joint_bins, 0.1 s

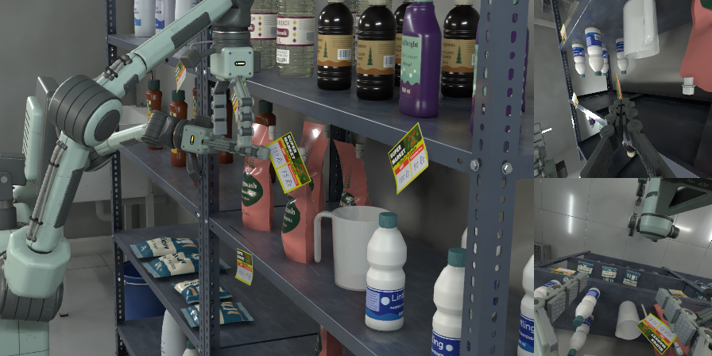R joints 168 25 -137 69 -29 115 -152, 430 -216 708, 0 0 -100, 0 100 0, 116. L joints 111 48 -78 121 -120 39 -117, 557 -33 644, 68 -72 -12, 71 69 -14, 0. Torso joints 236. Camera -59 -1636 987, 35 91 -22, 93 -36 1

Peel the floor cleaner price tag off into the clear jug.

128 128 128 128 128 128 128 255 134 115 125 130 114 158 147 1 128
